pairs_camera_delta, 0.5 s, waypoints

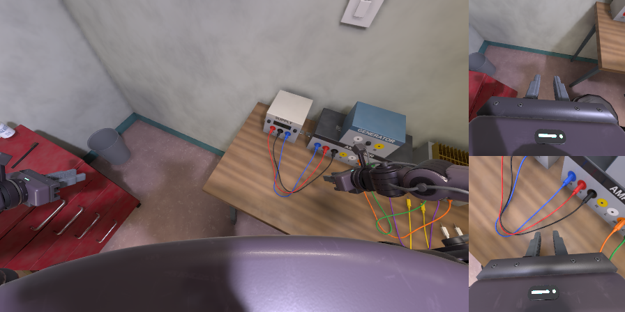R 345 74 650, -17 7 98, 94 -30 18, 24. L -472 57 542, 27 -20 94, 93 32 -20, 27. Base. Camera 1477, 0 -53 -85

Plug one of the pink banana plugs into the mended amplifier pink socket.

R: position x=+129 y=+128 z=-78 rotation rx=+0.5 ry=-17.3 rz=-26.8 | L: position x=+0 y=+0 z=+0 | base forward=+0 left=+0 turn_left=+0.0
